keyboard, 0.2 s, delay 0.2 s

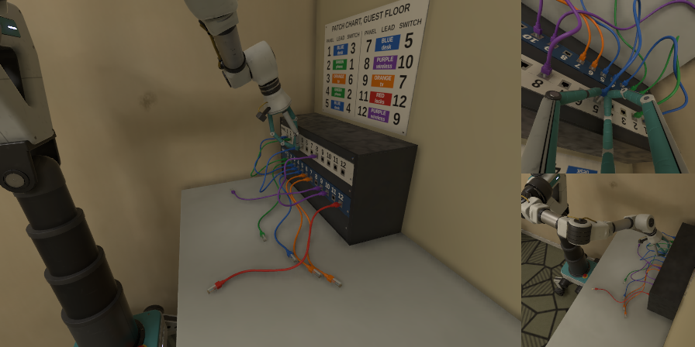R 96 249 796, 34 90 26, -37 -13 92, 6, tips 0 -21 198, 5 1 200, -2 1 199. Base. Camera 1262, -3 40 92, 100 6 0

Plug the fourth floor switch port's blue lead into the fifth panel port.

> d2 r1 w1 e1 z10
